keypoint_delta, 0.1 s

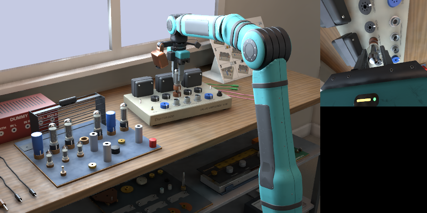R 80 618 1757, 0 100 -1, 49 0 -87, 38. Camera 762, 0 40 92, 100 -1 0

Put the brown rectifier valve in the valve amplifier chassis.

R500516500506501492496501509
